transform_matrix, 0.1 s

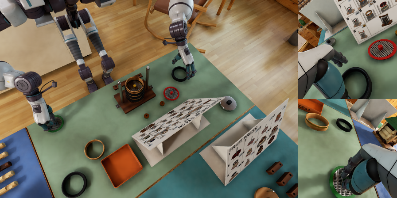R 631 -382 31, 0 0 -100, 93 -36 0, 4, tips 21 45 153, 34 66 155, 9 73 154. L 694 431 60, 0 -1 -100, -98 -18 1, 119, tips 21 14 151, 33 -130 153, 9 -130 154. Base. Camera 1147 -133 937, -37 27 -89, 51 86 5
right matrix: 0.363 0.932 -0.004 0.631 0.932 -0.363 -0.004 -0.382 -0.005 -0.003 -1.000 0.031; gripper: 0.004; thumb: 0.021 0.045 0.153; index: 0.034 0.066 0.155; middle: 0.009 0.073 0.154
left matrix: 0.182 -0.983 -0.005 0.694 -0.983 -0.182 -0.008 0.431 0.007 0.006 -1.000 0.060; gripper: 0.119; thumb: 0.021 0.014 0.151; index: 0.033 -0.130 0.153; middle: 0.009 -0.130 0.154
base: 0.000 0.000 0.000

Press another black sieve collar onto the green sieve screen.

right matrix: 0.363 0.932 -0.005 0.631 0.932 -0.363 -0.004 -0.382 -0.005 -0.003 -1.000 0.032; gripper: 0.000; thumb: 0.022 0.055 0.150; index: 0.032 0.060 0.153; middle: 0.009 0.068 0.152
left matrix: 0.180 -0.984 -0.005 0.694 -0.984 -0.180 -0.007 0.431 0.006 0.006 -1.000 0.060; thumb: 0.022 0.015 0.151; index: 0.033 -0.130 0.154
